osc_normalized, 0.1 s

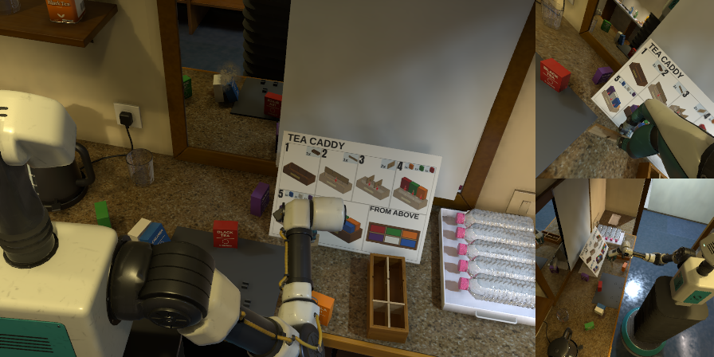R 494 -387 149, 3 0 -100, 100 9 3, 0, tips 14 37 125, 23 50 126, 5 54 124, -10 42 56, -22 42 51. Base. Camera -473 -329 1230, 73 4 -68, 8 -100 3

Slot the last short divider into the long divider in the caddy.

[0.003, -0.009, -0.006, 0.000, 0.000, 0.000, 1.00, 0.000, 0.000, 0.000, 0.000, 0.000, 0.000, 0.000, 0.000, 0.000, 0.000, 0.000, 0.000, 0.000, 0.000, 0.000, 0.020, -0.135, -0.030]
